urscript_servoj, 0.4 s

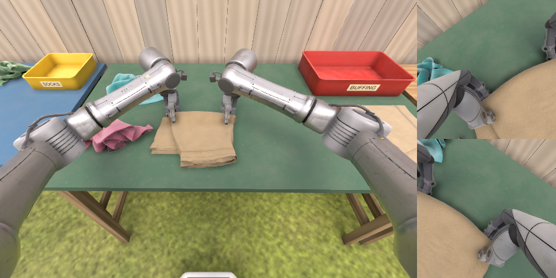R joints 63 29 -56 83 59 -87 62, 701 -67 18, -43 9 -90, 90 -1 -43, 15, tips 15 28 135, 25 61 135, 6 58 136, -11 53 132. L joints 58 32 -48 83 56 -90 53, 710 132 19, -43 -8 -90, -90 0 43, 19, tips 14 -26 135, 25 -62 136, 7 -59 137, -12 -53 131. Torso joints 649. Base. Head 0 49. Camera 135 0 545, 66 0 -75, 0 -100 0
servoj([1.0975, 0.5129, -0.9779, 1.4554, 1.0336, -1.5195, 1.0807]) # right
rq_move(217) # right
set_thumb([0.015, 0.028, 0.135]) # right
set_index([0.025, 0.061, 0.135]) # right
set_middle([0.006, 0.058, 0.136]) # right
set_ring([-0.011, 0.053, 0.132]) # right
servoj([1.0115, 0.5584, -0.8315, 1.4524, 0.9855, -1.5788, 0.9275]) # left
rq_move(209) # left
set_thumb([0.014, -0.026, 0.135]) # left
set_index([0.025, -0.062, 0.136]) # left
set_middle([0.007, -0.059, 0.137]) # left
set_ring([-0.012, -0.053, 0.131]) # left
set_torso([0.649])
set_base([0.000, 0.000, 0.0000])
set_head([0.0001, 0.8487])

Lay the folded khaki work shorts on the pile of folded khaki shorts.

servoj([1.1016, 0.5084, -0.9806, 1.4439, 1.0462, -1.5324, 1.0757]) # right
rq_move(255) # right
set_thumb([0.017, 0.045, 0.131]) # right
set_index([0.024, 0.056, 0.133]) # right
set_middle([0.007, 0.052, 0.133]) # right
set_ring([-0.011, 0.054, 0.132]) # right
servoj([1.0121, 0.5565, -0.8334, 1.4484, 0.9914, -1.5849, 0.9263]) # left
rq_move(255) # left
set_thumb([0.017, -0.050, 0.129]) # left
set_index([0.023, -0.050, 0.131]) # left
set_middle([0.006, -0.050, 0.132]) # left
set_ring([-0.012, -0.052, 0.131]) # left
set_head([0.0017, 0.8495])
